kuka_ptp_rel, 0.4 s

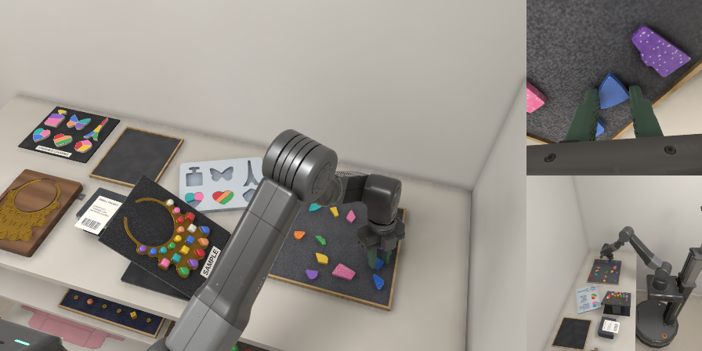R joints 22 60 70 -13 57 -55, 559 -319 25, -16 -13 -98, 64 -77 0, 29. Torso joints 509. Base. Camera -178 -249 1084, 65 21 -73, 29 -96 -2

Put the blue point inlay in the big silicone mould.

PTP_REL {A1 -1.21, A2 -2.50, A3 0.39, A4 0.81, A5 2.74, A6 2.31}
GRIP(25.1)
